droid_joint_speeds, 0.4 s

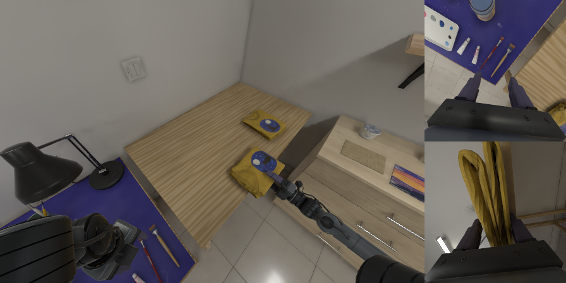R joints -52 36 18 110 2 30 -52, 367 -433 29, 96 27 0, 0 0 -100, 61. L joints 127 33 -114 132 -68 21 45, 354 137 190, 0 0 -100, 63 -78 0, 60. Torso joints 328. Base. Head -30 50. Camera 227 -39 677, 56 -32 -77, -50 -87 0

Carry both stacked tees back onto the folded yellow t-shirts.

[0.01, 0.00, -0.01, -0.01, 0.01, 0.02, -0.02, 0.48, 0.00, 0.00, 0.00, 0.00, 0.00, 0.00, 0.00, 0.36, 0.000, 0.000, 0.000, 0.000, 0.00, 0.00]
